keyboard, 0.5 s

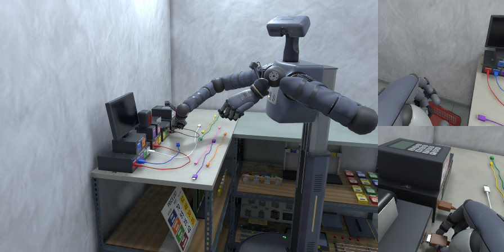R -103 597 1912, -46 87 18, 31 -3 95, 3, tips 9 36 123, 16 63 127, 7 45 63, -10 43 56, -22 41 51. L 152 326 1198, -21 86 46, 91 0 41, 15, tips 17 -26 106, 17 -68 108, 7 -44 74, -10 -40 66, -21 -39 60. Base. Camera 636, 0 29 96, 100 0 0

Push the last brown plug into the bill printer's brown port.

R> d25 f3 s4 k1 e1 z7 thumb -8 -32 12 index -6 39 16
